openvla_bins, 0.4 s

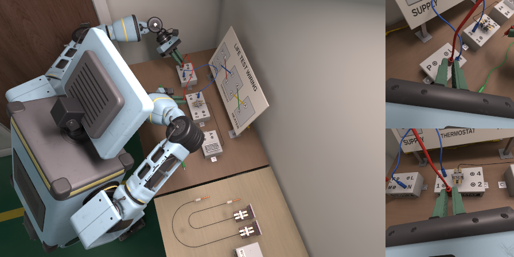R -49 -127 1241, 70 -8 71, 47 81 -36, 11. L -58 -324 1333, 57 71 41, -62 70 -36, 10. Base. Camera 1169, 4 -43 -90

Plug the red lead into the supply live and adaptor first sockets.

136 120 134 128 128 128 0 138 133 128 128 129 128 0 128 128 128
